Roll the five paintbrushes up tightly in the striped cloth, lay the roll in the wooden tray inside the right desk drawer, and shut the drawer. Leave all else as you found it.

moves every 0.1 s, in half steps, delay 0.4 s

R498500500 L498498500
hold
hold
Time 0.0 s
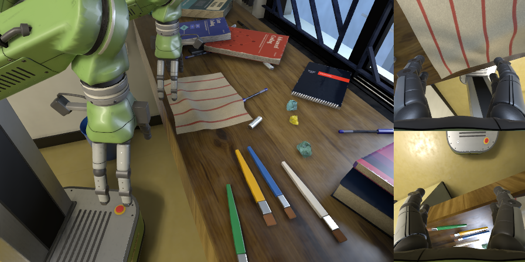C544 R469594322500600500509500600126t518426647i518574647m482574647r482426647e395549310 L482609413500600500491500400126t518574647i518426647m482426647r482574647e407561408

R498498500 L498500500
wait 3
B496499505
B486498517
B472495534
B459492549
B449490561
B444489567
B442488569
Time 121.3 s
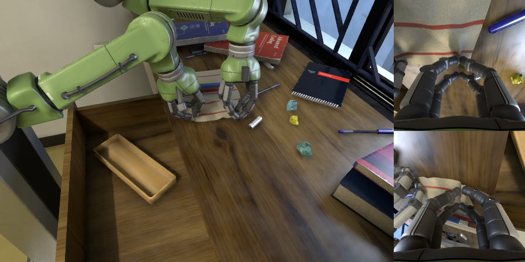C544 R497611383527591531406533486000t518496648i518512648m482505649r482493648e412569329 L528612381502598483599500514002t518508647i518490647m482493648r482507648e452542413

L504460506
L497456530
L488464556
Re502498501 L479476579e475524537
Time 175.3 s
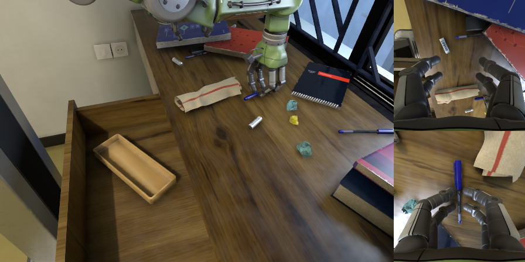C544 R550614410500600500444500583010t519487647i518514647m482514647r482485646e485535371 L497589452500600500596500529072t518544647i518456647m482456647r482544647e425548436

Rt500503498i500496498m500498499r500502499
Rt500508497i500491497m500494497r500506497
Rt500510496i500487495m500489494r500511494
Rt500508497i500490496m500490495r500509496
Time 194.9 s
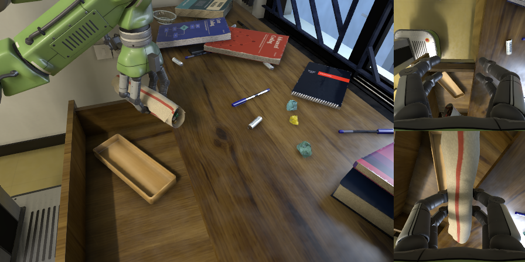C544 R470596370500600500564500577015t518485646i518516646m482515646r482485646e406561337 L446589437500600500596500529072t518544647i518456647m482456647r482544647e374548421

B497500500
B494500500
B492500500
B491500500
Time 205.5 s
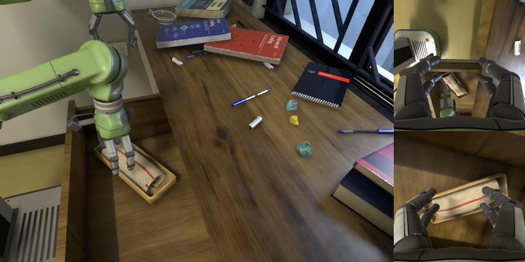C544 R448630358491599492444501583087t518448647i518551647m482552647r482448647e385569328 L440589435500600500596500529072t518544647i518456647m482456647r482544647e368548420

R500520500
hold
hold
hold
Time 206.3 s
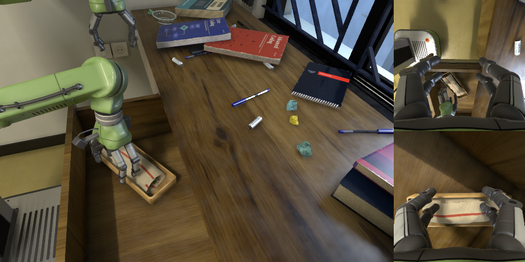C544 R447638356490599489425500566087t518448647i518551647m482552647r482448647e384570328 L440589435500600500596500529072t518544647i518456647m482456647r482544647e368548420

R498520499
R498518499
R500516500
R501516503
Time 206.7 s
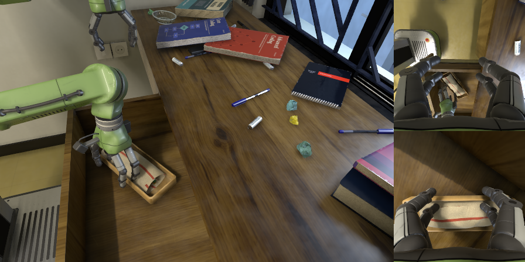C544 R446642356490599489425500566087t518448647i518551647m482552647r482448647e384570328 L440589435500600500596500529072t518544647i518456647m482456647r482544647e368548420

R505510507
R507508508
R508508511m500497501
R506508510
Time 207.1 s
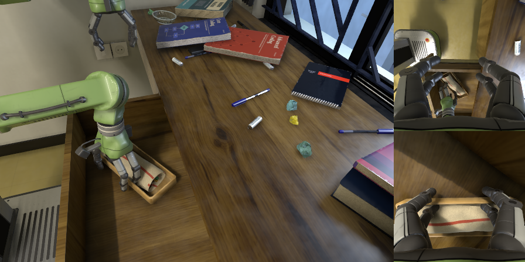C544 R446645356490599490425499566087t518448647i518551647m482553646r482448647e385570328 L440589435500600500596500529072t518544647i518456647m482456647r482544647e368548420

Rm500496502
R500508500m500495502r500500499
hold
Rm500494502
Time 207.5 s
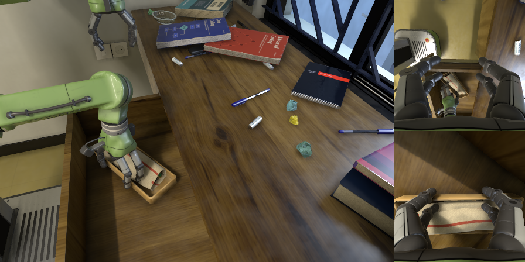C544 R448645358490599491425498566087t518448647i518551647m482555646r482448647e387569329 L440589435500600500596500529072t518544647i518456647m482456647r482544647e368548420

Rt500499500
Rm500493502
R498508499
Rm500493502
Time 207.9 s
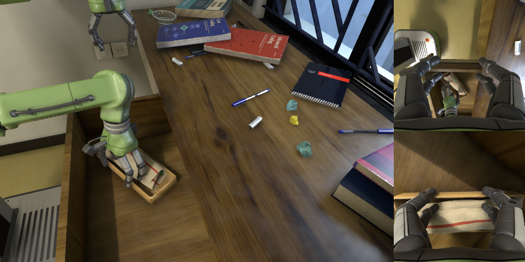C544 R449645359490599491425498566087t519448647i518551647m482554646r482448646e388569330 L440589435500600500596500529072t518544647i518456647m482456647r482544647e368548420

R498506499m500493502r500500501
R498498499
R496486498m500493502
R497466496t499499499m500494501
R495444496t499500500m500500499
R492432494m500504499
R492428494t500501500m500505499
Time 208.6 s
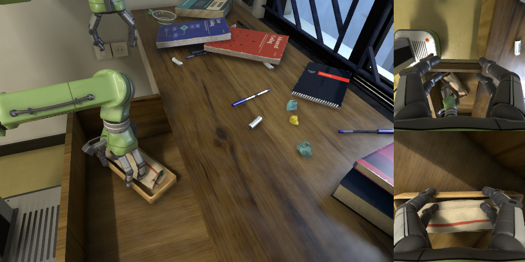C544 R449645359490599491425498566088t519448647i518551647m482551647r482448647e388569330 L440589435500600500596500529072t518544647i518456647m482456647r482544647e368548420

R495436496
R497450496
R499472497
R498490499
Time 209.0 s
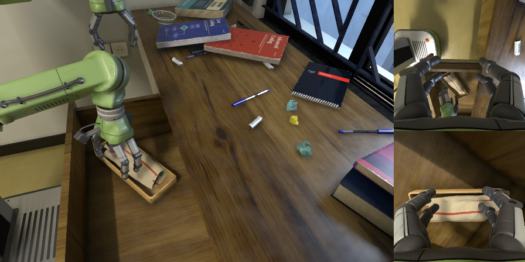C544 R448633358491599490425500566088t518448647i518551647m482549647r482448647e385569328 L440589435500600500596500529072t518544647i518456647m482456647r482544647e368548420

R498498499500500500500
hold
R498502499
R497520496
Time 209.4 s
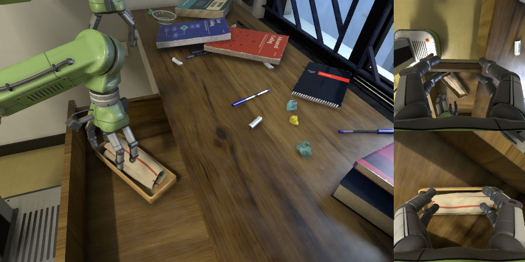C544 R447625357491599490425500566087t518448646i518551647m482551647r482448647e385568328 L440589435500600500596500529072t518544647i518456647m482456647r482544647e368548420

R495540496
R492554494
R493558492
R495552493
R496542498
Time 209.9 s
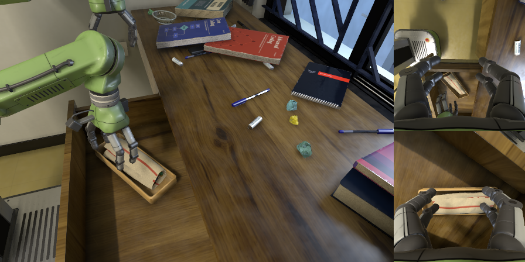C544 R447628357491599490425500566087t518448646i518551647m482551647r482448647e384569328 L440589435500600500596500529072t518544647i518456647m482456647r482544647e368548420

R496534498
R496530498
R498526499
R498524499
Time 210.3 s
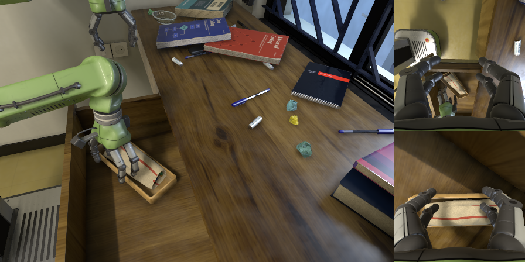C544 R446638356490599489425500566087t518448646i518551647m482551647r482448647e384570327 L440589435500600500596500529072t518544647i518456647m482456647r482544647e368548420

R498514499
R498504499
hold
hold
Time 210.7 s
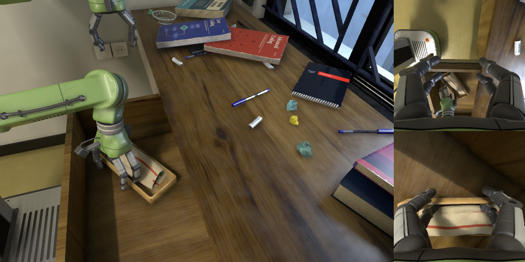C544 R446646356491599490425500566087t518448646i518551647m482551647r482448647e384570328 L440589435500600500596500529072t518544647i518456647m482456647r482544647e368548420

R503498504
R505500507
R508500511
R508498511
R508498511
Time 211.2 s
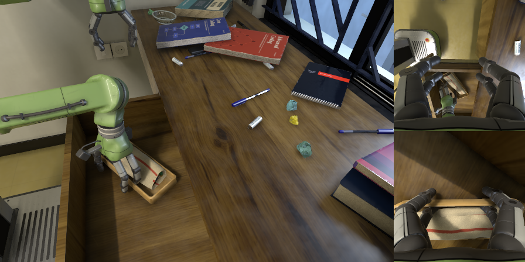C544 R446647356491599490425500566087t518448646i518551647m482551647r482448647e384570328 L440589435500600500596500529072t518544647i518456647m482456647r482544647e368548420

R506498510
hold
hold
hold
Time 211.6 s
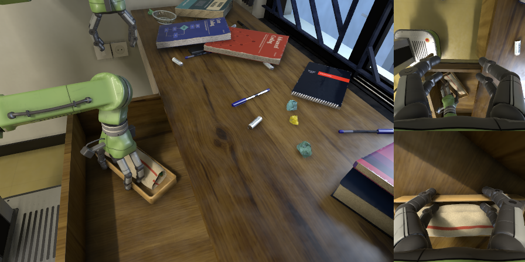C544 R448647358491599490425500566087t518448646i518551647m482552647r482448647e387569329 L440589435500600500596500529072t518544647i518456647m482456647r482544647e368548420

R495494493
R488488488
R490476488
R493464492
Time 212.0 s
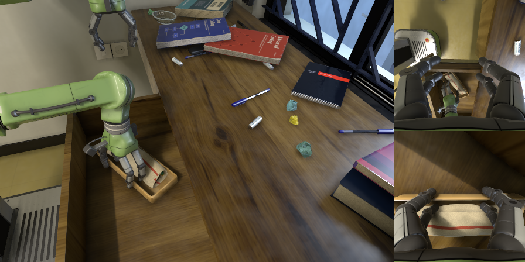C544 R449647359491599490425500566087t518448646i518551647m482552647r482448647e388569330 L440589435500600500596500529072t518544647i518456647m482456647r482544647e368548420

R495450496
R496442498
R500432500
R498430499
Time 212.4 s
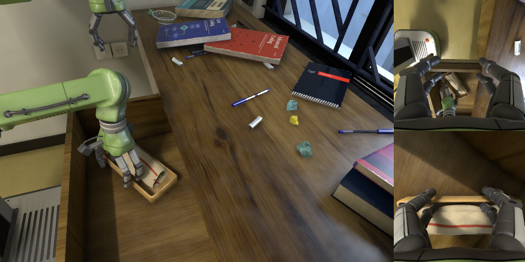C544 R448643357491599490425500566087t518448646i518551647m482552647r482448647e385569328 L440589435500600500596500529072t518544647i518456647m482456647r482544647e368548420

R498438499
R498452499
R500474500
R500490500
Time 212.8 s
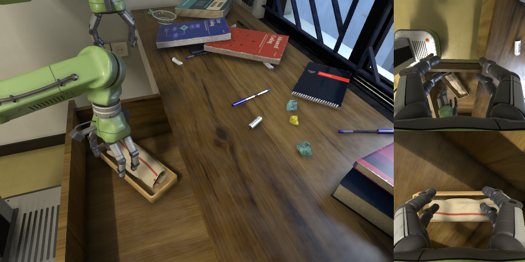C544 R447630357491599490425500566087t518448646i518551647m482552647r482448647e384569328 L440589435500600500596500529072t518544647i518456647m482456647r482544647e368548420

hold
R498500499
hold
hold
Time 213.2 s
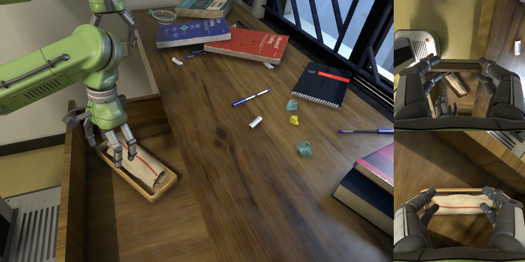C544 R447622357491599490425500566087t518448646i518551647m482552647r482448647e384568328 L440589435500600500596500529072t518544647i518456647m482456647r482544647e368548420

R481484506503508493500t500506500i500495500m500495500r500505500
R460466514510518485500t500512500i500489500m500490500r500510500
R435454520515528478500t500512500i500488500m500489500r500511500
R416452522519534476500i500488500m500489500r500511500
R398464517518536477500i500488500m500488500r500512500
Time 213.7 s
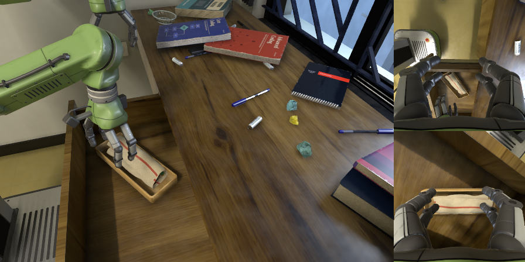C544 R447622357491599490425500566087t518448646i518551647m482551647r482448647e385568328 L440589435500600500596500529072t518544647i518456647m482456647r482544647e368548420

R391480509514534480500t500505500i500495500m500489500r500511500
R386494500511530486500i500495500m500495500r500505500
R386506496511528487500t500505500i500496500m500496500r500504500
R389518495511526487500t500505500
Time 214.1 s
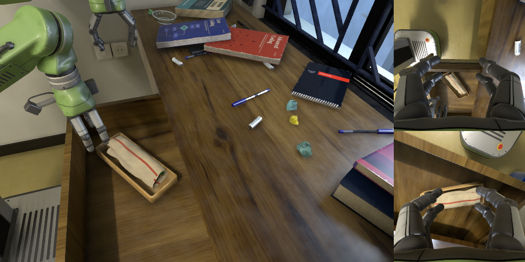C544 R430612362509600502444503583059t518461646i518536647m482537647r482462647e364571317 L440589435500600500596500529072t518544647i518456647m482456647r482544647e368548420

R398532495511524487500t500501500i500499499
R427562495510516489500t500503500i500494499m500494499r500507499
R459592498507508490500i500499500m500500499r500501500
R486604502504502491500t500503500i500496500m500496499r500504499
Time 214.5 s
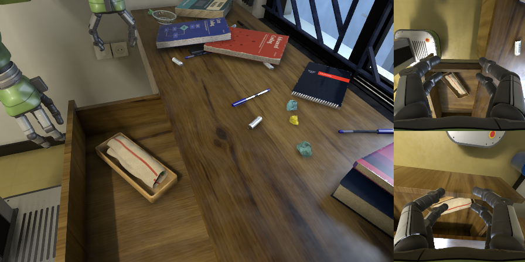C544 R410612362520598506461502592049t518466646i518531647m482531647r482468647e352568302 L440589435500600500596500529072t518544647i518456647m482456647r482544647e368548420

R503598504504500491500t500501500i500502500m500503500r500497500
R521568508i500502500
R530536508502500496500
R523512507r500499500
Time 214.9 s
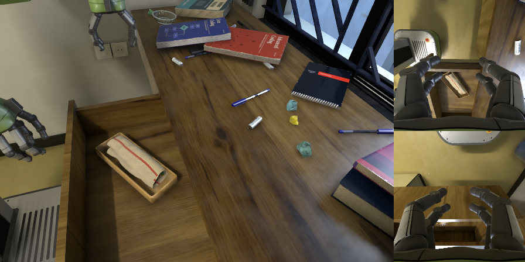C544 R397629361530595509471501596042t518470646i518528646m482528646r482472647e355564283 L440589435500600500596500529072t518544647i518456647m482456647r482544647e368548420

hold
hold
hold
R512500503
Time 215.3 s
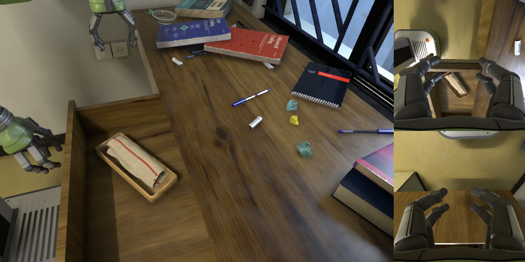C544 R402639363533594510471500596043t518470646i518529646m482530646r482470646e354565286 L440589435500600500596500529072t518544647i518456647m482456647r482544647e368548420

R527500509
R534500512
R536498513501500498500
R548498515503500495500
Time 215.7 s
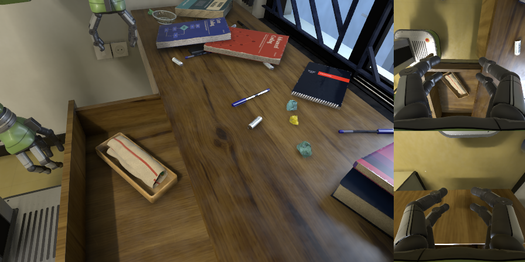C544 R403639363533594510471500596043t518470646i518530646m482530646r482470646e353566287 L440589435500600500596500529072t518544647i518456647m482456647r482544647e368548420

R569498522503500488500
R590496530505500485500r500498501
R597496534506500483500m500498501
R601494534504500482500
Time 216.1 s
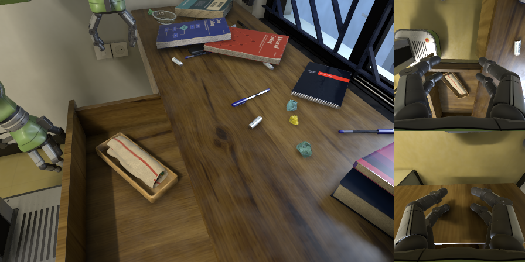C544 R410639365533594510471500596043t518470646i518530646m482531646r482471646e352567293 L440589435500600500596500529072t518544647i518456647m482456647r482544647e368548420

R600494533504500482500r500497501
R598494532507500481500
R597492534507500481500m500498500
R597490534506500483500
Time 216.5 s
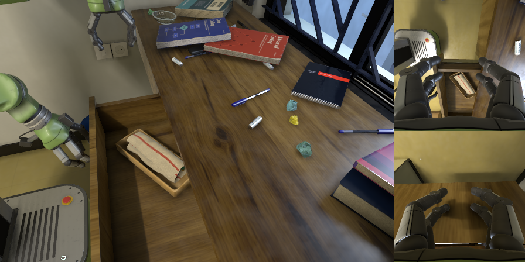C544 R425640370541590513471500596043t518470646i518530646m482531646r482471646e353570300 L440589435500600500596500529072t518544647i518456647m482456647r482544647e368548420

R600490533506500483500r500497501
R598490532505500480500
R595488533504500482500
R578488527504500487500
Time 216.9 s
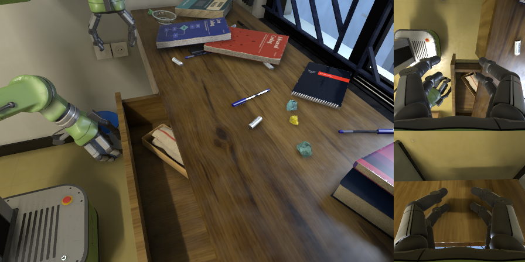C544 R446640376551585516470500596043t518470646i518530646m482530647r482471646e361572313 L440589435500600500596500529072t518544647i518456647m482456647r482544647e368548420

R561488521505500489500
R543490517
R536490513
R531490513
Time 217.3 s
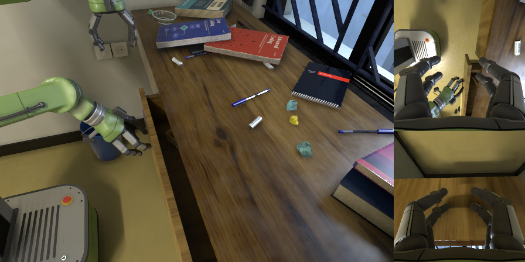C544 R463640381559579518471500596043t518470646i518530646m482529647r482470647e369573321 L440589435500600500596500529072t518544647i518456647m482456647r482544647e368548420

R533490514
R534490512
R534490512
R534490512
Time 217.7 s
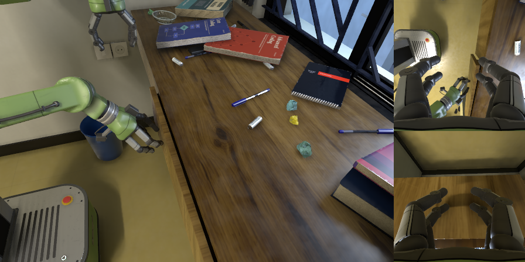C544 R468640383560578519471500596043t518470646i518530646m482529647r482470647e373572324 L440589435500600500596500529072t518544647i518456647m482456647r482544647e368548420

R531490513m500500499
hold
R516488508
Rm500500501r500497501
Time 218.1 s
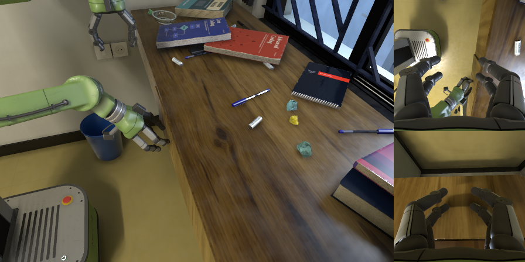C544 R474640385560578519471500596043t518470646i518530646m482529647r482470647e377572327 L440589435500600500596500529072t518544647i518456647m482456647r482544647e368548420

hold
R514488509t500497500i500503500m500503501r500494501
R501484503t500491500i500509500m500510501r500487501
R483480498t500487500i500513500m500517500r500481500
R456480490m500518500r500481499
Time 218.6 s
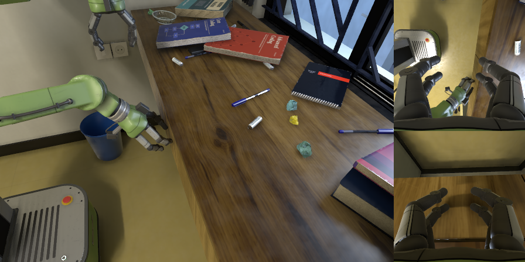C544 R474640385560578518471500596043t518470646i518530646m482530646r482470646e378571328 L440589435500600500596500529072t518544647i518456647m482456647r482544647e368548420

R434482481m500508500r500492499
R431480477m500500499r500502500
R434480479m500497500r500505500
R448484484m500497500r500505500
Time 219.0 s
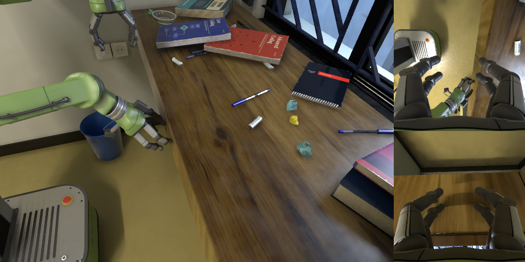C544 R471637384561577519471500596066t518458647i518541646m482544647r482454647e374572325 L441589435500600500596500529072t518544647i518456647m482456647r482544647e368548420

R463490489
R481496493
hold
hold
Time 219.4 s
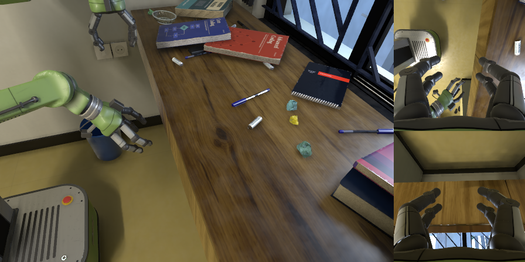C544 R457633380561577519471500596070t518457646i518543646m482544646r482456646e364572316 L440589435500600500596500529072t518544647i518456647m482456647r482544647e368548420

hold
hold
hold
hold
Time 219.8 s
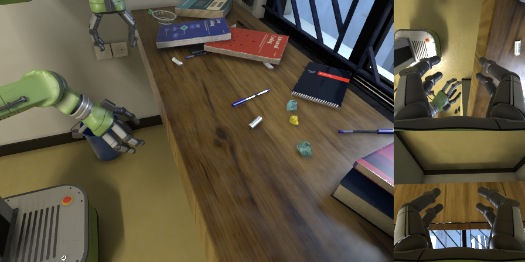C544 R455633379561577519471500596070t518457646i518543646m482543646r482457646e362572314 L440589435500600500596500529072t518544647i518456647m482456647r482544647e368548420

hold
hold
hold
hold
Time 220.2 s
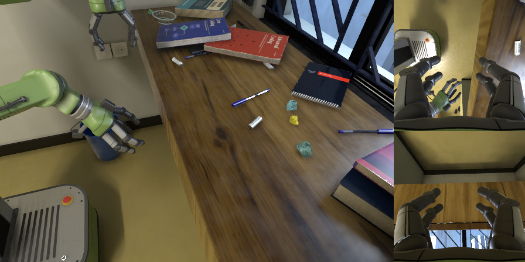C544 R455633379561577519471500596070t518457646i518543646m482543646r482457646e362572314 L440589435500600500596500529072t518544647i518456647m482456647r482544647e368548420

hold
hold
hold
hold
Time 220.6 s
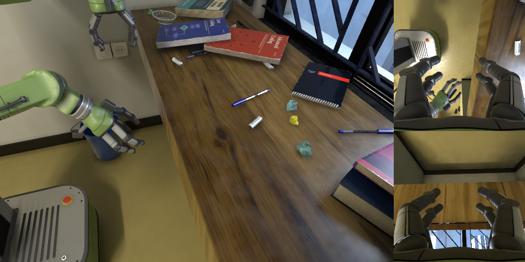C544 R455633379561577519471500596070t518457646i518543646m482543646r482457646e362572314 L440589435500600500596500529072t518544647i518456647m482456647r482544647e368548420

done
